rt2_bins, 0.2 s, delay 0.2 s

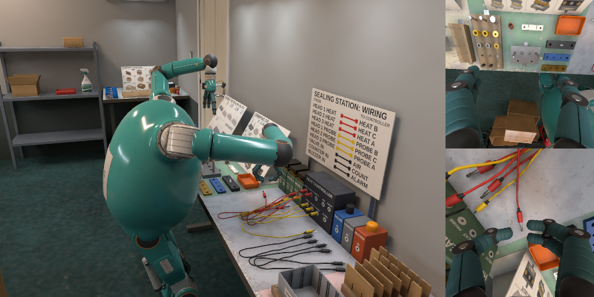R 449 -25 83, -3 1 -100, -94 35 3, 20, tips 0 -19 129, 12 18 130, -12 18 130. L 300 360 336, 0 0 -100, 0 -100 0, 126, tips 0 75 145, 12 -74 147, -12 -74 147. Base. Camera -164 -1268 733, 29 89 -34, 95 -31 1

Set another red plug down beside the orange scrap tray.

0 128 128 126 128 128 130 215 128 128 128 128 128 128 128 128 128 128 128 128 128 128 128 0 128 128 128 128 128 128 128 128 128 128 128 128
